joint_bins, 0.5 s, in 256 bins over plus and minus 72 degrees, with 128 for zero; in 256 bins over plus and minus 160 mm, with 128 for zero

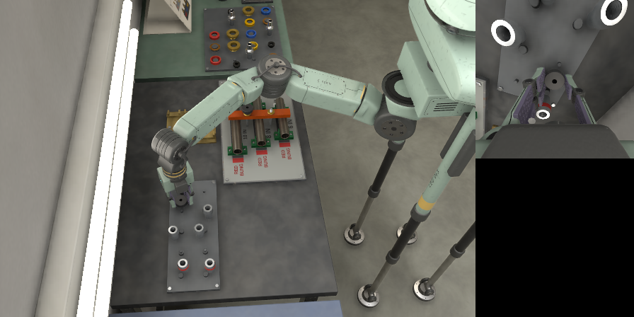R joints 23 101 -95 69 -78 89 113, 845 123 28, 0 0 -100, 93 38 0, 34. Torso joints 620. Base. Camera 717 838 1165, -3 -60 -80, -100 6 -1

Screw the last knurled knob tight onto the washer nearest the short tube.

141 136 137 142 133 134 110 0 128 128 128 128
